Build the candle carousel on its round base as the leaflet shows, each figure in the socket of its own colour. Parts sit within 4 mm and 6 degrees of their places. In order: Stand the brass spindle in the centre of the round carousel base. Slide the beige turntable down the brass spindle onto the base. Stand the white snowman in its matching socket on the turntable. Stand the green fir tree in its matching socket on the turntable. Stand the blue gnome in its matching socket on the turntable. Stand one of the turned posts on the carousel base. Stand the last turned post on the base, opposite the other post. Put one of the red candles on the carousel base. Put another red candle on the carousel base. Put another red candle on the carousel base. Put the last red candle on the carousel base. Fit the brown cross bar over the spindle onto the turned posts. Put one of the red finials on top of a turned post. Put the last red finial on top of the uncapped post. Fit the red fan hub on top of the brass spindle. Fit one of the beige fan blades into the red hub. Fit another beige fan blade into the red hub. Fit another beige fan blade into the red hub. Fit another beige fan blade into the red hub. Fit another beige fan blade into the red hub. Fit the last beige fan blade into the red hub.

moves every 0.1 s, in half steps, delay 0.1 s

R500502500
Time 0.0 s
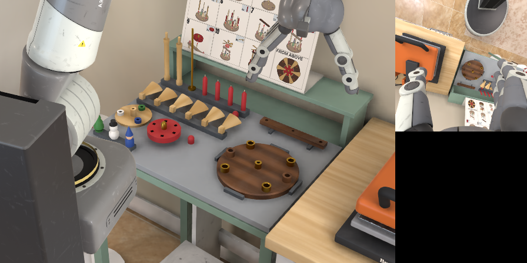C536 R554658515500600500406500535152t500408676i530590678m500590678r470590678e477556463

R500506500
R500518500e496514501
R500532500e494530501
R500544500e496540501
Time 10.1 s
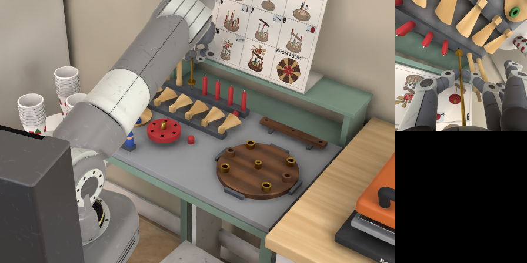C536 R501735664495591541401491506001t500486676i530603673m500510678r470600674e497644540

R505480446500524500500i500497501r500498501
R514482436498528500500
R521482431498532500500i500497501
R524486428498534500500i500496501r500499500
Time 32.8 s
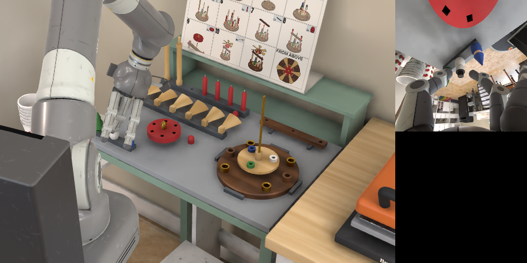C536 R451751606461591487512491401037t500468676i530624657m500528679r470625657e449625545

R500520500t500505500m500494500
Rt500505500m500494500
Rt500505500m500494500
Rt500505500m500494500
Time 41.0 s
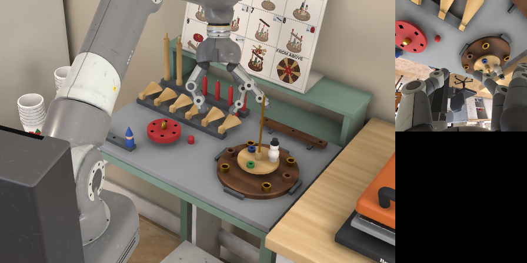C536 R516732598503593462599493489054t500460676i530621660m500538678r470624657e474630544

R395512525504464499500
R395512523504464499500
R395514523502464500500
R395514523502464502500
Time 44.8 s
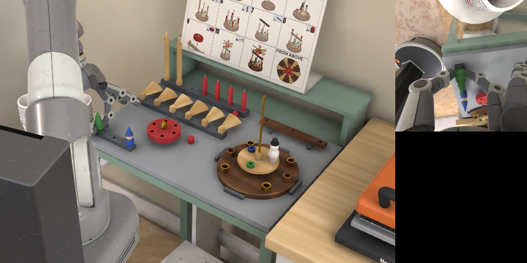C536 R438759615527595486569491572022t500475675i530618663m500520678r470620661e433633548

Ri500493505r500492506
R500494500i500492505r500492505
R502482500t500508498r500492505
R511466496500496500500r500492505
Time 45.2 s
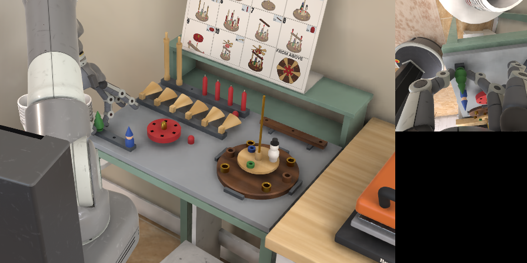C536 R438758615527595486569491572022t500475675i530607671m500520678r470609669e433633548

R525454491500492500500i500496502r500492505
R547448482500488500500i500496502r500492504
R568448472500482500500i500496502r500493503
R581452467500480500500i500496502r500495502
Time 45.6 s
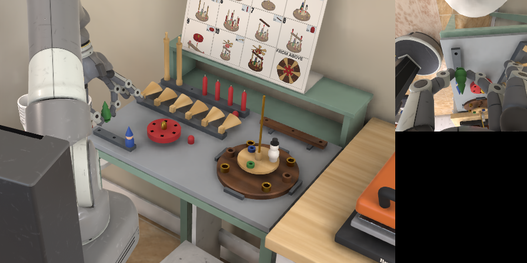C536 R446748612528595488563491577022t500475676i530602673m500520678r470599674e436624543

R587460464498478500500i500496502r500496502
R588470462498478500500
R589480458500478500500
R593488455500478500500i500498501
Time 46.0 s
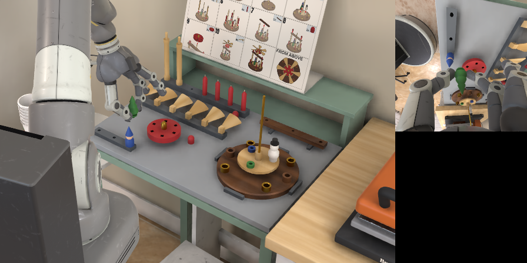C536 R466739604529595493549491587022t500475676i530598675m500520678r470595676e445612534

R593494455498478498500
R593502453498478498500
R591506453500478500500
R590506451500478500500
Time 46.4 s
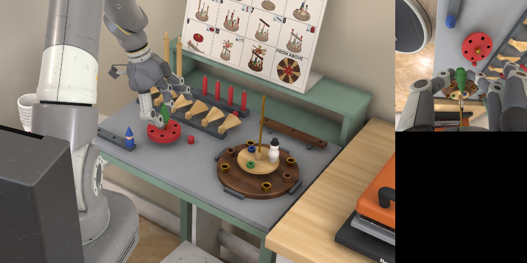C536 R486738594530595498533492594022t500475676i530596676m500520678r470594677e454605527

R592506451500478500500
R592510451500478500500
R591510453500478500500
R590510451500478500500
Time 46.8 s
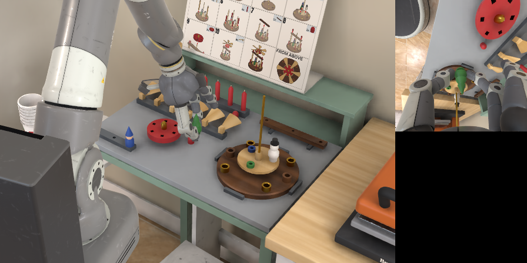C536 R507740584529596503516492598022t500475676i530596676m500520678r470594677e464601520

R590512451500478500500
R589514454500480500500
R585514454500480500500
R572514461500482500500
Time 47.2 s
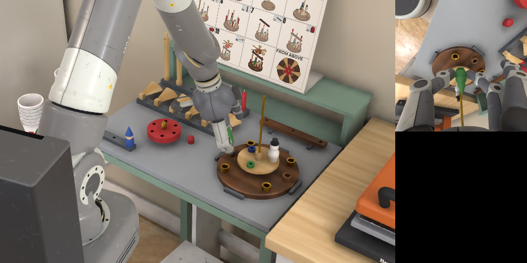C536 R527742574528596508500492600022t500475676i530596676m500520678r470594677e476600515

R557514470502486500500
R537512480502492498500
R518512490500496500500
R507508496
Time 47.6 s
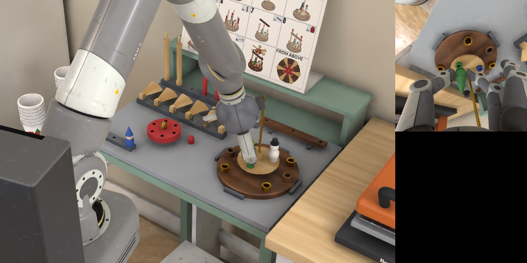C536 R538744568528595511490491599022t500475676i530596676m500520678r470594677e484601511

hold
hold
hold
R500502500
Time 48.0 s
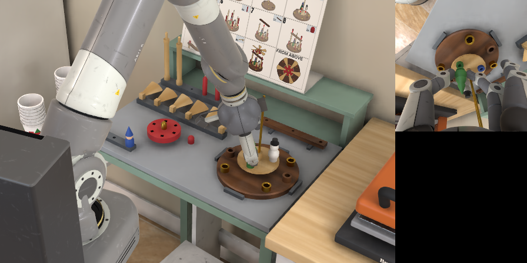C536 R539745568527596511490491599022t500475676i530596676m500520678r470594677e486602511

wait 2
R500506500
R500510500498500498500
R500512500
R498512500
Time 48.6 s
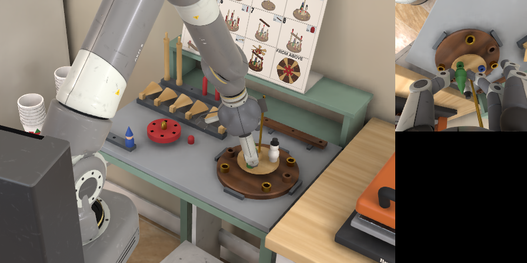C536 R539746568528596510490492599022t500475676i530596676m500520678r470594677e486602511

R500512498
R500512498
R500512500
R500510500
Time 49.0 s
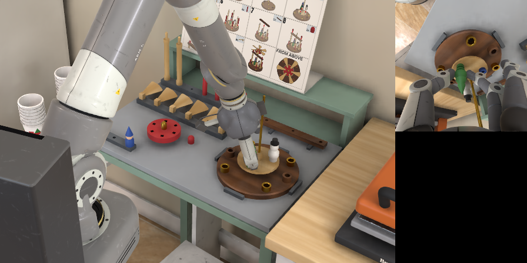C536 R539748568528596510490492599022t500475676i530596676m500520678r470594677e486603513

R500506500
hold
hold
R498504500t500504499m500495499
Rt500501500m500499500
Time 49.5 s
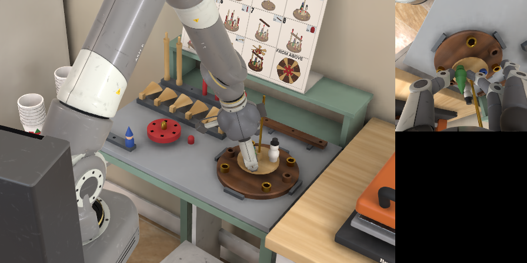C536 R539749568528596510490492599022t500475676i530596676m500520678r470594677e486604514

R500504500t500498500m500501500
R500502500t500497500m500502500
R500494500t500496500m500504500
R500484500t500492500i500508496m500509500r500509496
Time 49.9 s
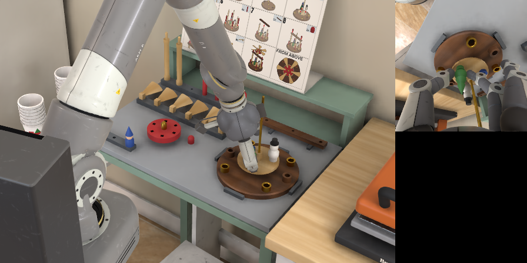C536 R539749568528596510490492599026t500473676i530596676m500522678r470594677e486604514

R500466500t500490500i500516490m500513500r500519490
R498456500i500517490r500519489
R496462501i500516489r500515490
R491474504i500514490r500512491
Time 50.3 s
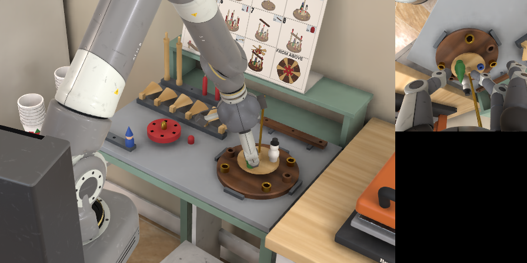C536 R539742568528595510490492599046t500464676i530610668m500534678r470610669e484600509

R474486511i500510492r500510492
R453494518500502500500r500507494e477490496
R432500526500506500500
R417504533500506500500i500501499r500503497
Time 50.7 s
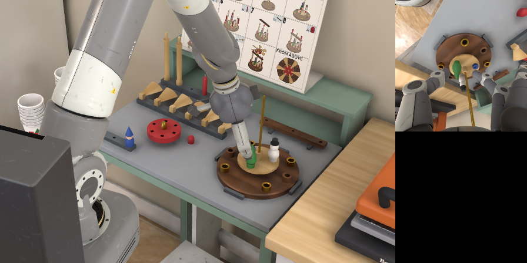C536 R534738569528596510490492599050t500462676i530623659m500536678r470622659e481598508

R407506537500506500500
R406506539500506500500
R404508540500506500500r500504496
R404510540500506500500i500502498
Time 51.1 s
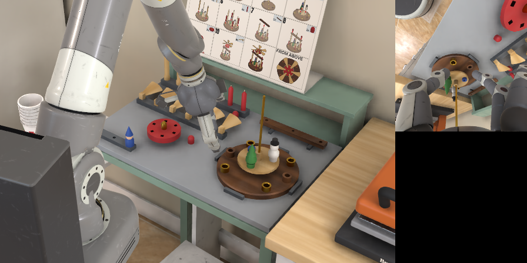C536 R513738577528595509495492600051t500462676i530623658m500536678r470622660e470597512

R404510540500506500500
R404508540500506500500
R404508540500506500500r500503497
R404510540500504500500
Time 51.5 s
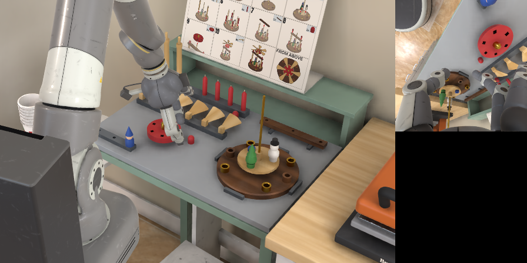C536 R494740585529595508500492600051t500462676i530623659m500536678r470622660e460599518

R406512537502504500500
R411512536502506500500
R422512530
R440512526500504502500r500503497
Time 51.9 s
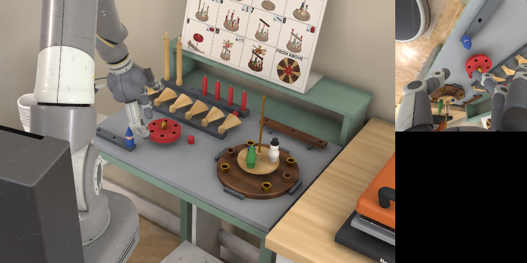C536 R473742593530595507504491600051t500462676i530623659m500536678r470621660e450603524

R462512516
R479510508
R491508504r500503497
hold
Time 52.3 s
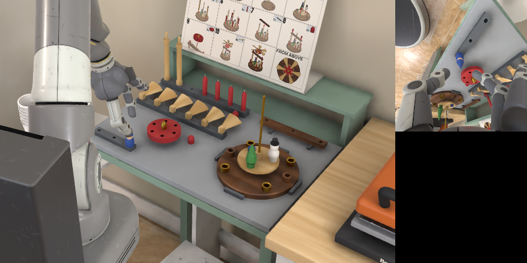C536 R461744598530595506507491599051t500462676i530623659m500536678r470620661e446606528

R500502500
R500502500r500503497
hold
Rr500503497
Rr500503497
Rr500503497
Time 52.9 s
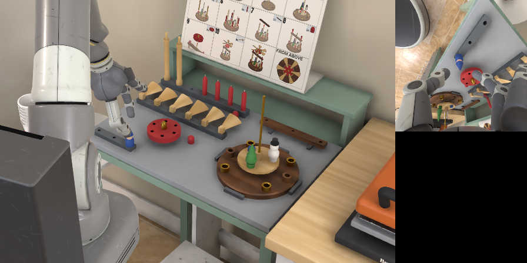C536 R460744598529595507507491599051t500462676i530623659m500536678r470617664e446606528

R500506500t500505500i500502498m500495500r500508493
R500524500
R500544500t500505500m500495500
R500558500t500506500m500495500
R500558500t500505500m500495500
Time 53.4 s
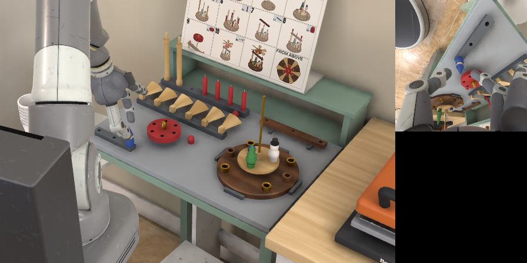C536 R460749598529595506507491599042t500466676i530622659m500532678r470621660e445608531

R500546500t500505500m500495500
R500530500t500505500m500495500
R500514500t500505500m500495500
Rt500505500m500495500
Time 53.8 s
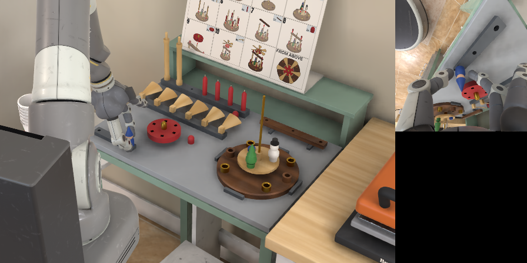C536 R460759598529595506507491599031t500472676i530622660m500526678r470622660e444614536

Rt500505500m500495500
Rt500505500m500495500
Rt500501500m500494500
Rt500503499i500502498m500496498r500502498
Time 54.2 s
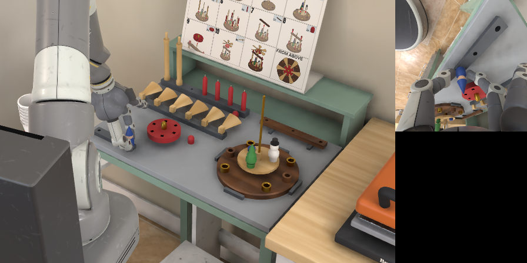C536 R461759598529595507507491599021t500476676i530622660m500521679r470622660e444614536

Rt500506498i500499500m500492497r500499500
Rt500509497i500495504m500489495r500495504
Ri500493506r500493506
Rt500509497i500494505m500488496r500494504
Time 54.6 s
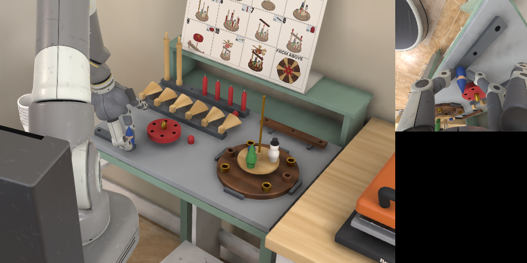C536 R461759598529595507507491599020t500477676i530619662m500520678r470619662e444614536

Ri500495503r500495503
Ri500496503r500496503
Ri500498501r500492505
R500492500
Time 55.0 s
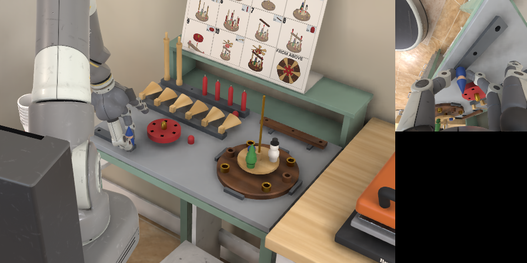C536 R461759598529595507507491599019t500477676i530607671m500519678r470610669e444614536

R502482500r500497501
R513472495500504500500i500497502r500498501
R529468490500506500500i500495503r500497502
R552466485500510500500r500495503e533472473
